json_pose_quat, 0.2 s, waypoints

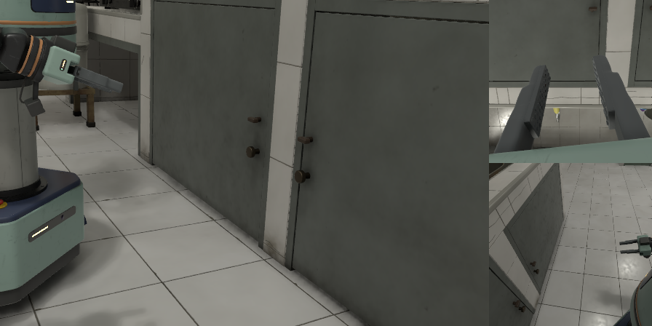R 344 -113 507, 68 63 -36, -71 68 -16, 39. Camera 779 -949 658, -22 93 -28, 97 25 6
{"arm": {"position": [0.344, -0.113, 0.507], "rotation": [0.541, -0.368, 0.740, 0.158], "gripper": 0.039}}

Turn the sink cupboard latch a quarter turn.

{"arm": {"position": [0.372, -0.067, 0.476], "rotation": [0.478, -0.496, 0.719, 0.092], "gripper": 0.030}}
